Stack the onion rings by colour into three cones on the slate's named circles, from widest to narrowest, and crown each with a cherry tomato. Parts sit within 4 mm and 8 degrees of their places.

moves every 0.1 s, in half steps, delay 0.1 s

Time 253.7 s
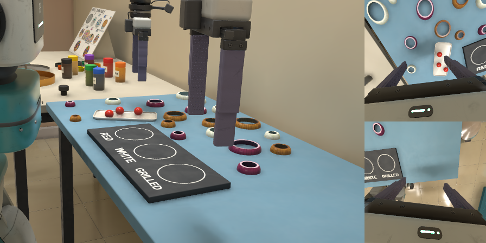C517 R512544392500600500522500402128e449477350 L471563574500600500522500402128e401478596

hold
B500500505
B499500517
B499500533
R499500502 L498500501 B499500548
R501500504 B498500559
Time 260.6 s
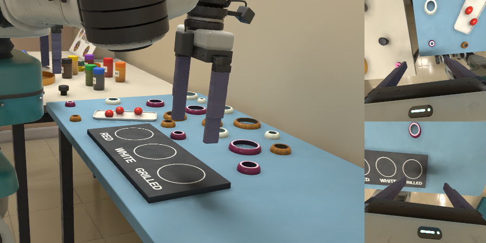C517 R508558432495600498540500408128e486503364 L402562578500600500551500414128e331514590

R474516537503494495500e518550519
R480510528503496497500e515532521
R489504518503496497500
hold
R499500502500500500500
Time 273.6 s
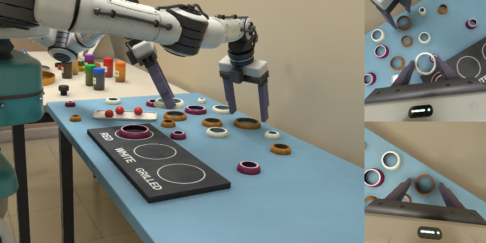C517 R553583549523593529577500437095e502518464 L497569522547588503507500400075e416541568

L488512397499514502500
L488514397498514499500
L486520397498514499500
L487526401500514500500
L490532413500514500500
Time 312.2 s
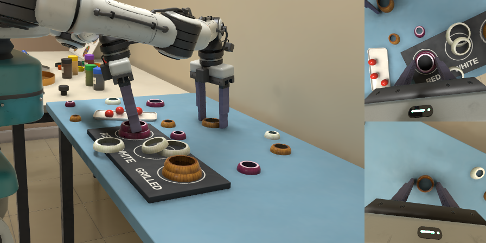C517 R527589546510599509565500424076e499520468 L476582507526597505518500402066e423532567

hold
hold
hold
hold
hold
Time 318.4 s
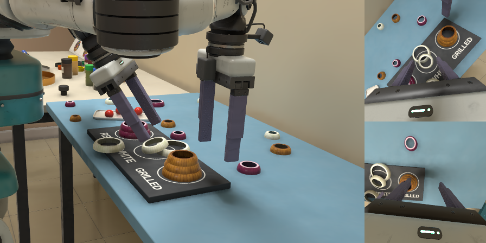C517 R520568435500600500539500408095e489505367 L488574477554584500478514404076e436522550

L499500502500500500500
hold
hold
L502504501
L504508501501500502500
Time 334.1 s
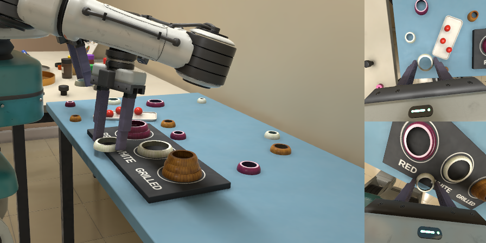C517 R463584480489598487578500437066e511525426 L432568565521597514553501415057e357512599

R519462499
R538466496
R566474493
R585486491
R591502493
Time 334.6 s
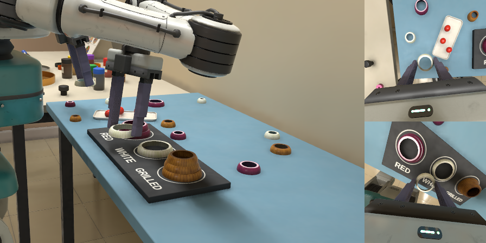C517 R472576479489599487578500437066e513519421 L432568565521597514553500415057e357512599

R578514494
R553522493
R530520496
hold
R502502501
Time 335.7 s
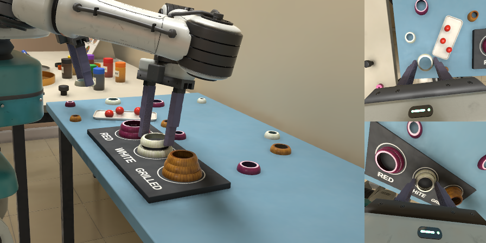C517 R490580477489598487578500437066e512519413 L432568565521597514553501415057e357512599

R500508500
hold
hold
hold
R500500500500502500517
hold
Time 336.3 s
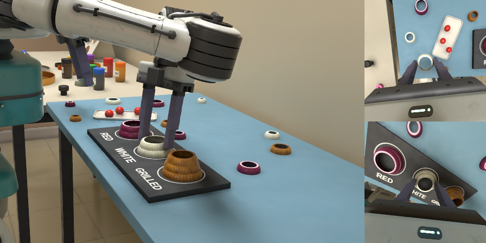C517 R490582477489598487577500437066e512520413 L432568565521597514553501415057e357512599

R500500500500500500500
hold
hold
hold
R500494500 L503500495500502500500
R500484500 L510500486500506500500
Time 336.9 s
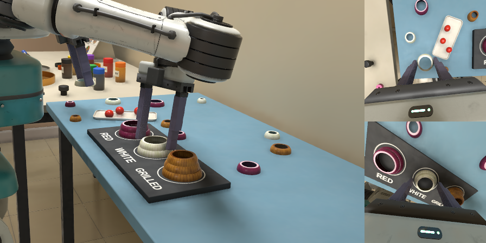C517 R490582477489598487577500436083e512520413 L432568565521597514553501415057e357512599

R506476502 L520500470500510500500
R515472504500502500500 L534498451500516500500e564504502
R531470508502506499500 L547498432500520500500e589506499
R549470511503508497500 L554500419498522501500e606510491
R566476515503510497500 L558500414498522501500e613512480
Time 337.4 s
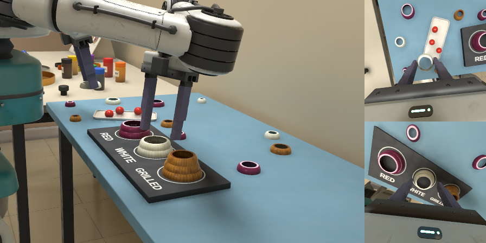C517 R493576479489599488576500435083e512517413 L440568554523597511542501409057e371514599

R578484518503510497500 L558500412500522500500e613508470
R585490522503510495500 L558500412500522500500
R585498522503510495500 L558500412500522500500
R587504523505510495500 L558502412498520499500
R588508521505510495500 L558502412498520499500
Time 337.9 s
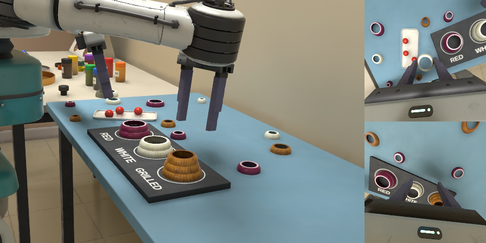C517 R514572484491599491569500428083e513514415 L456568530523597506522501403057e403516589

R588512521503510495500e504492526 L558504412498522499500
R587516523503512495500 L558504412498522499500
R587520523504512493500 L558506414498522499500
R585522522504510493500 L558506414500522500500
R586522520504510493500 L558508412500522500500e554494429
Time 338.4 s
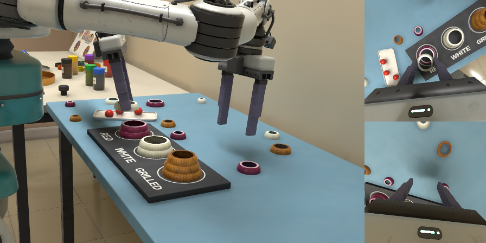C517 R538575490494600496561500421083e514513424 L472569506523597501502500400057e424517572

R587522523504510493500 L558512412498522499500e548492426
R583524522504510493500 L554516419499520498500
R573524521504510493500 L550518428499520498500
R558520515502508494500 L539518444498518499500
R538516512502506494500 L526518463498514499500
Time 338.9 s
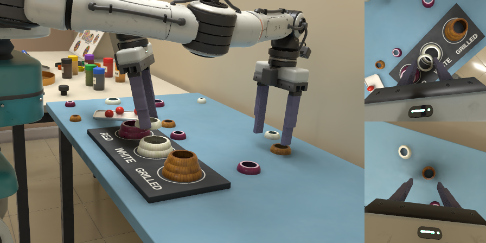C517 R560581495498600499553501415083e512514440 L487573483522597496482500402057e437516551

R521512508 L513514481
R510506503 L504506493501504498500
hold
hold
hold
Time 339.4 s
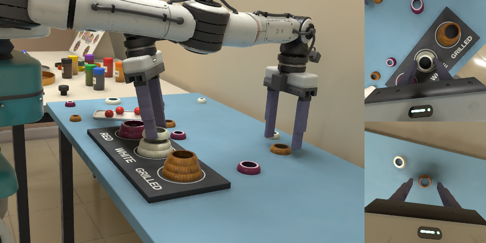C517 R566584497500600500551500414083e510514446 L491576477522597495475500403057e439517546

R500504500500502500483
R500508500 L500502500498498499500
R499510502 L500504500
R499510502 L500506500
R499510502 L500506500
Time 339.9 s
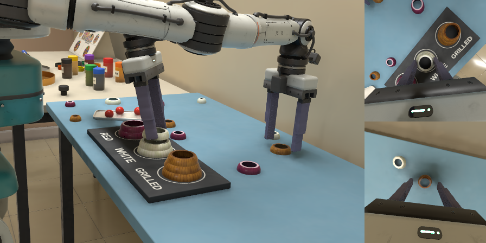C517 R566585497500600500550500414075e510514447 L491576478522597494476500403057e439517547

R499510502 L500504500
R499510502 L500504500
R500510500 L500506500
R500510500
R500508500 L500502500
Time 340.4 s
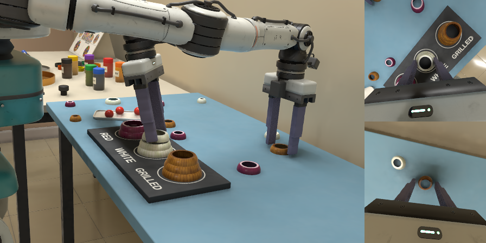C517 R566588497500600500551500414066e510516447 L491578478522597494476500403057e438518546

R500504500 L500502500
hold
hold
hold
R500502500500500500481 L500500500499500502519
hold
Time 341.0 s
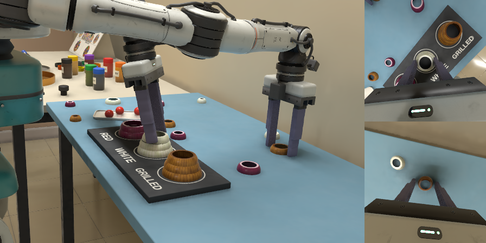C517 R566589497500600500551500414066e510516448 L491578478522597494476500403057e438518546

R500500500
hold
hold
hold
R500492500 L500494500
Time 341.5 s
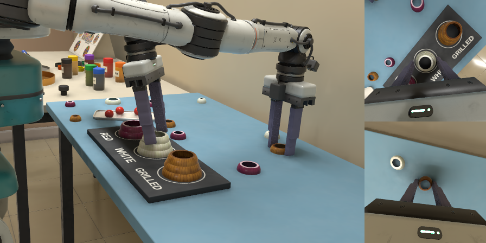C517 R566589497500600500551500414048e510516448 L491578478521598494476499403076e438518546

R500478500 L500484500
R497466497 L500476506
R490462491 L500470516502496501500
R481464485e513484450 L497470536501490502500
R469468475 L495472559501486504500
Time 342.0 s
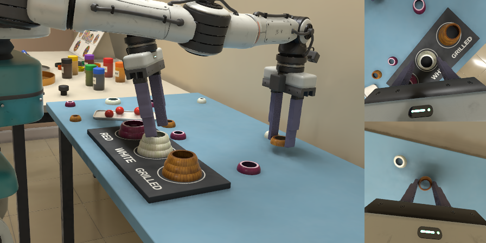C517 R565583496500600500551500414048e511514444 L491573479521598495477500403076e439516547

R457472466 L496476580500484506500
R449474460 L494484594500484506500
R445476457 L494490602500484506500e466490566
R443478456 L493496606502484507500
R443480458 L493502604502484507500
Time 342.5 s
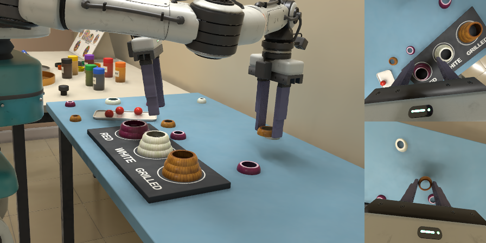C517 R553575487501600500551499414048e514512423 L489568501517598498491499400076e432513562

R443482456 L494506602500482506500
R445484457 L493510604501482504500
R445486457 L493512604501484504500
R443488456e487490447 L493516604500484506500
R445490457 L493518604500482506500
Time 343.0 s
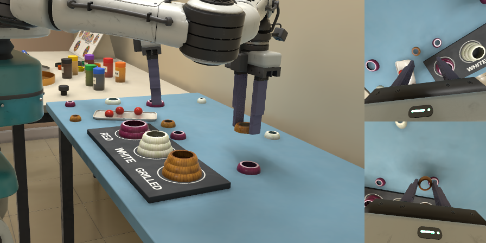C517 R540570476501600500550500414048e511512405 L487569527513599500506499400076e421514576

R445492457 L493518604500482506500
R443494458 L493520604500484506500
R445496459 L494520602500484506500
R447500457 L494522602501484504500e474496520
R445506457 L493522604499484504500
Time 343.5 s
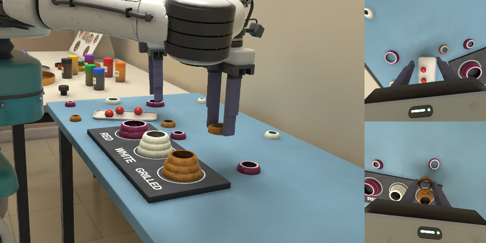C517 R524568464501600500551500414048e506510390 L485574556506600501522500402076e411516584

R445510457 L495522604499482504500
R449514460 L495524598499482504500
R454516463499498502500 L494524587500484506500
R464516472 L495522567501486504500
R476516481 L499518543499490502500
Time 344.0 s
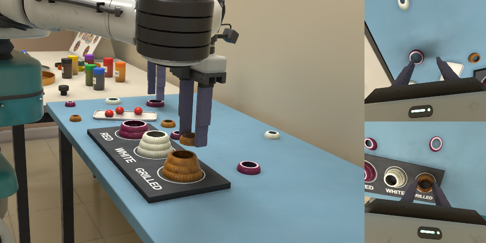C517 R510570452501600500551500414048e498509377 L484581584502600500537499407076e408516586

R488512491 L500512525500494500500
hold
L499500502502500501500
R500500500 L500500500
hold
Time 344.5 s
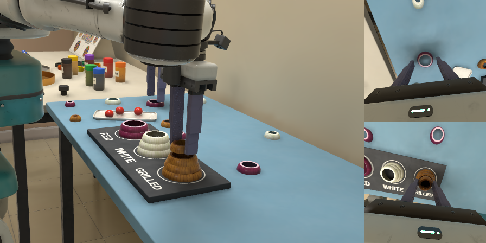C517 R505573449500600500551500414048e496508374 L483584592500600500543500410076e408517586

L501502498
R500502500 L501506498
R501506498 L502510501
R501506498 L502512501
R500504500 L500512500
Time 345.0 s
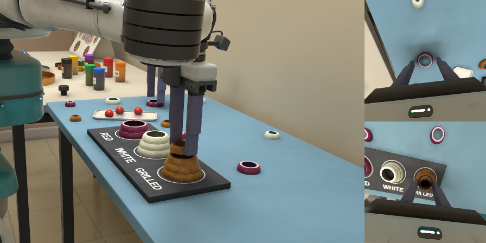C517 R505574449500600500551500414048e496509374 L483585592500600500543500410076e409517586

R500504500 L500512500
R500506500 L500512500
R500506500 L501510498
L500508500
R500502500 L500506500
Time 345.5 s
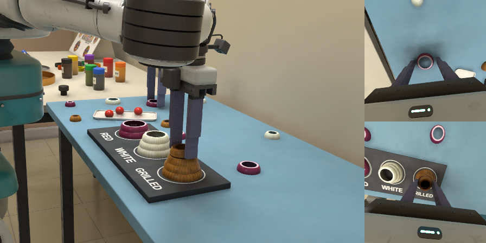C517 R505575449500600500551500414048e496509374 L483588592500600500543500410076e409519585

hold
hold
R500500500500500500518 L500500500500500500480
hold
hold
hold
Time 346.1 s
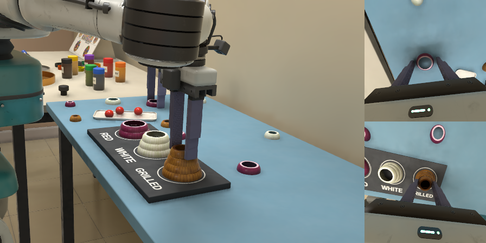C517 R505576449500600500551500414048e496509374 L483589592500600500543500410072e409519585

hold
hold
hold
R500494500 L500490500
R500486500 L500476500
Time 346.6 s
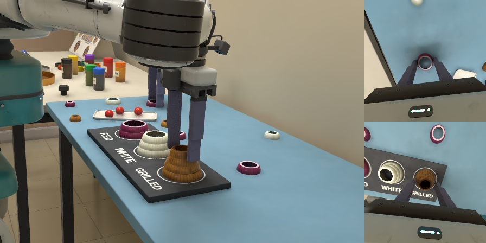C517 R505576449500600500551500414066e496509374 L483589592499600500543500410057e409519585

R502478501 L500466494
R505476503 L498462483e494478507
R514476508 L497464464
R524476510500498500500 L494468443500502500500
R534478513 L491472423
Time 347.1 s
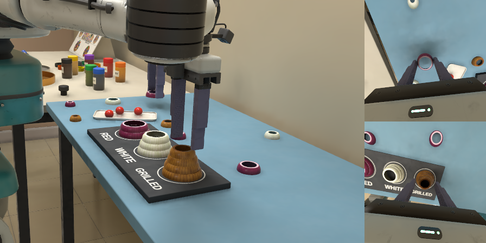C517 R506570449500600500551500414066e497508375 L483581588500600500543500410057e408515586

R539482516500498500500 L490474411500502500500
R541488519500496500500 L492478405500504500500
R541494519e517500523 L492482403
R542502519e515496521 L491484402498502501500
R543512518501498498500e514504524 L491486402498502501500
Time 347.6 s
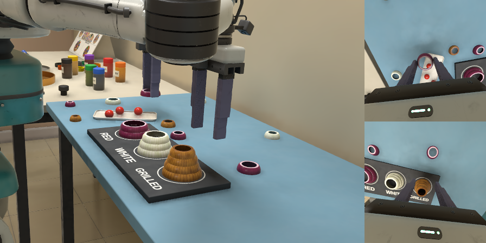C517 R517566454500600500554500416066e501509381 L481574564500600501541501409057e409515586

R541520517e511510520 L490488404500502500500
R541526517500498500500e514510526 L490492404500504500500
R541530519500496500500 L491496402
R542534519 L492500403498502501500
R542534519501498498500 L492506405e539502463
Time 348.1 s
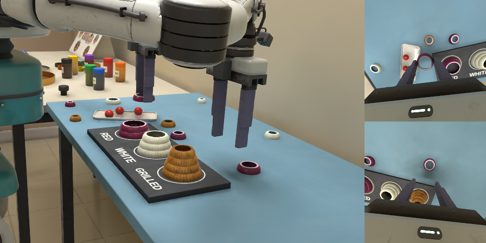C517 R530573460499600500556500417066e505511388 L478571534500600501538500408057e417515579

R541534517501498498500 L490510404500504500500
R537532516501498498500 L491512409
R533530515501498498500 L492516419498502499500
R526526513 L495518441498502499500
R518522509500498500500 L496518462
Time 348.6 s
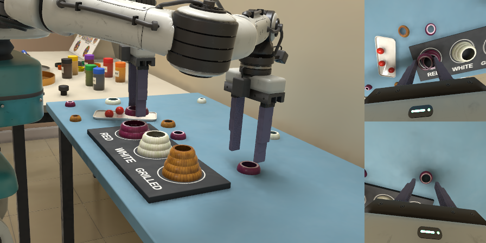C517 R540582464500600500557500418066e508515396 L476575510500600501536500407057e427517568

R510514503 L497512479
hold
R500500500501500498500
hold
hold
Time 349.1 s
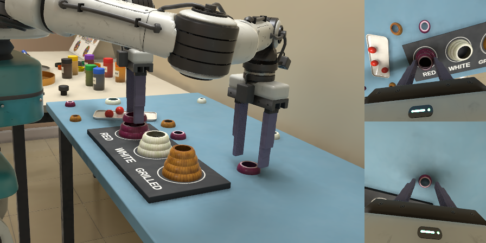C517 R541584465500600500558500419066e509516397 L475577506500600500536500407057e429519565

R500502500 L500502500
R500506500 L500504500
R499510502 L500506500499502502500
R499512502
R500510500 L500504500
R500510500 L500506500
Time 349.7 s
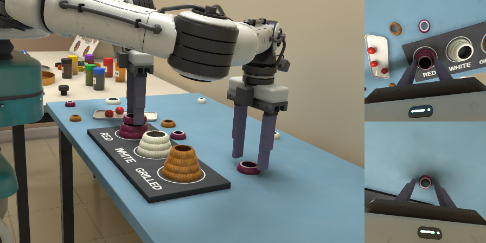C517 R541586465500600500558500419066e508517398 L475578506500600500535500406057e429520565

R500510500 L500506500
R500510500 L500504500
R500510500 L500504500
R500508500 L500504500
hold
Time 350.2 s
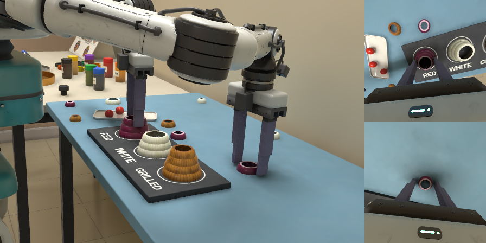C517 R541589465500600500558500419066e508518398 L475579506500600500535500406057e429520565

R500502500
hold
hold
R500500500500500500481 L500500500500500500517
hold
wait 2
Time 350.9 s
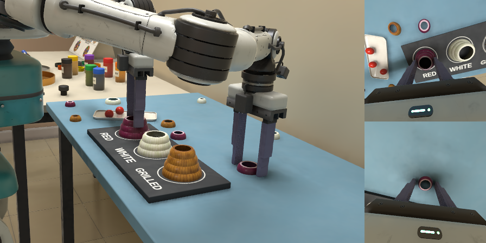C517 R541589465500600500558500419055e508518398 L475579506500600500535500406057e429520565

hold
hold
hold
R500490500e501490498 L500494500
R500476500e502482499 L500482500
R495466503e502484499 L497474505501500498500
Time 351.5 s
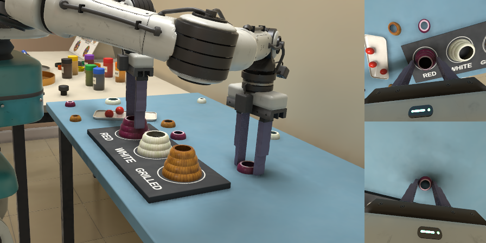C517 R541589465500600500558500419048e508517398 L475579506499600500535500406074e429520565

R486462507500498500500 L493470517501498498500
R473460518 L488468536501496496500
R457462528500498500500 L483470558502496494500
R440466538 L478476577504496493500
R431468544499498502500 L472482590504494493500
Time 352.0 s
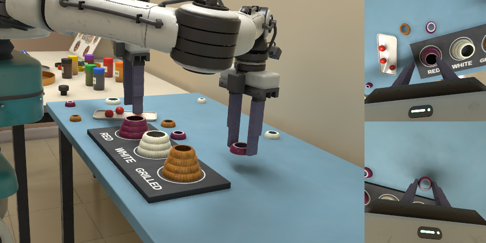C517 R537580468501600500559500419048e509514398 L473572512502600501537500407074e425517571

R426470547499496502500 L471490596503494495500e431490565
R426472547 L471496596503496495500e427492559
R426476547500498500500 L471502596503496495500e422496554
R424480546500496500500 L471508596504494493500
R423484548 L470512598504494493500
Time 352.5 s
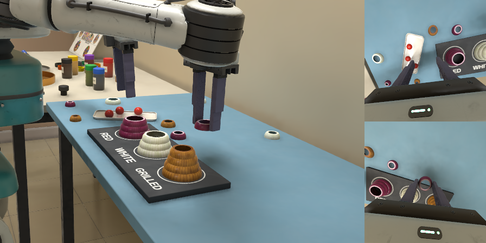C517 R516570481501600500561500421048e512513407 L465568540510599504541500409074e405515588

R426488547499498502500 L472516598503494495500
R426494547499496502500 L473520596503494495500
R426498547 L471522596504494493500
R426504547e500504564 L469526595504496493500
R426510547502498501500e498500564 L471530596506496493500
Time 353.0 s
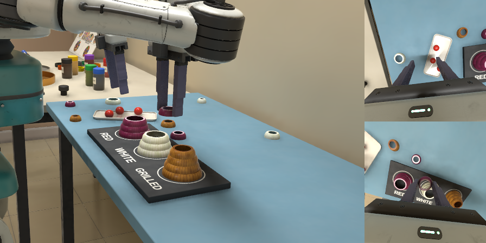C517 R497568493501600500563499423048e514514423 L458572564515599507546499411074e381516597

R431514544501496502500e493508564 L474532590506494493500
R438516538499496502500e491514560 L477532579504494493500
R453518529 L482526561503494495500
R468518519 L487524540503496497500
R485512510 L495516519
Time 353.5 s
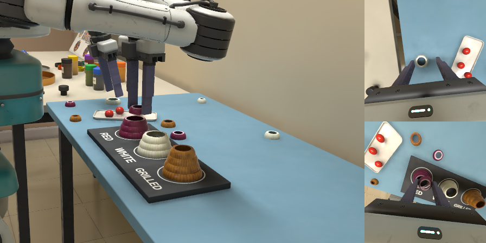C517 R477572505500600499565499424048e512516440 L450581589522597512550499414074e362517598

R495506503502498501500
hold
hold
L500500500
hold
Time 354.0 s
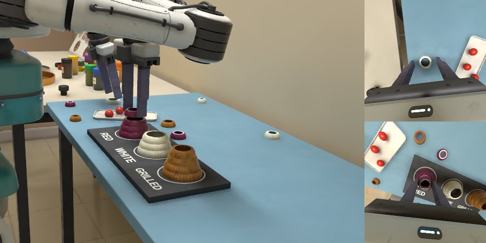C517 R475573506500600500566500425048e511517441 L449583592522597513551500414074e360517598

L500500500500500500492
R501502502 L500504500
R501504502 L500508500
R499504502 L502510501
R500504500500502500500 L502510501
R502506501 L500512500
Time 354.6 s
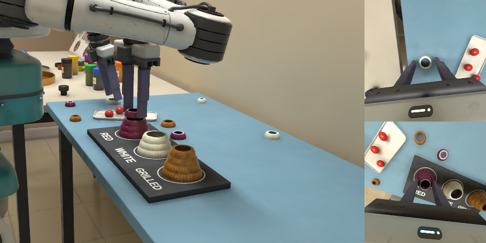C517 R475574507500600500566500425048e511517441 L449585592522597513551500414066e361518598

R502506501 L498512499
R500504500 L500510500
R500504500 L500508500
R500504500 L500508500
L500506500
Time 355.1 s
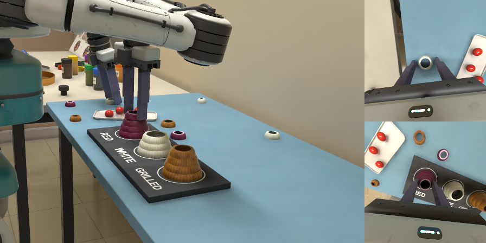C517 R475575507500600500565500424048e511518441 L449588592522597513551500414066e361519598

R500502500 L500504500
hold
hold
R500500500500500500516 L500500500500500500481
hold
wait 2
